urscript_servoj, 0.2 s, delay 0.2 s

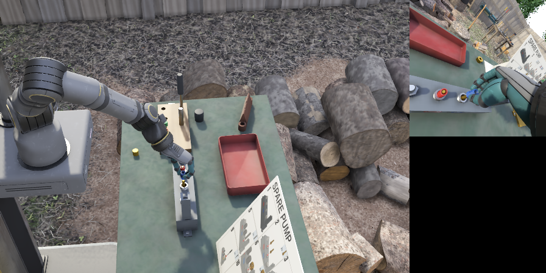R joints 64 38 61 131 70 -40 -70, 456 -71 112, -1 0 -100, 87 -49 -1, 6, tips 12 28 104, 20 48 105, 6 47 105. Torso joints 580. Base. Camera 453 -1074 1194, 5 73 -68, 100 -8 -1
servoj([1.1147, 0.6586, 1.0691, 2.2924, 1.2201, -0.7054, -1.2210])
rq_move(234)
set_thumb([0.012, 0.028, 0.104])
set_index([0.020, 0.048, 0.105])
set_middle([0.006, 0.047, 0.105])
set_torso([0.580])
set_base([0.000, 0.000, 0.0000])

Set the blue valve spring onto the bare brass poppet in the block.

servoj([1.1063, 0.6802, 1.0472, 2.2911, 1.1826, -0.7099, -1.2007])
rq_move(255)
set_thumb([0.012, 0.036, 0.102])
set_index([0.019, 0.044, 0.104])
set_middle([0.006, 0.044, 0.104])
set_base([0.000, 0.000, 0.0002])
